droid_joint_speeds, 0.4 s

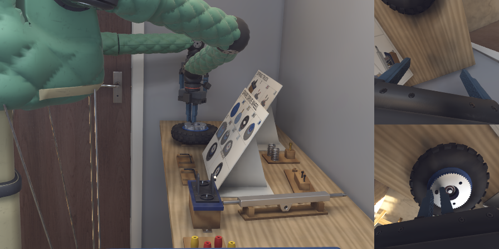R joints 76 -9 -107 61 84 -70 -128, 765 323 94, 0 0 -100, 36 -93 0, 15. L joints 52 47 -51 76 63 -92 44, 886 488 181, 0 0 -100, -41 91 0, 110. Torso joints 922. Base. Camera -413 -1347 591, 55 80 -25, 83 -56 3

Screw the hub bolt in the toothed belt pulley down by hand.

[0.00, -0.01, -0.01, -0.01, 0.01, 0.00, -0.07, 1.00, 0.00, 0.00, 0.00, 0.00, 0.00, 0.00, 0.00, 0.00, 0.001, 0.000, 0.000, 0.000]
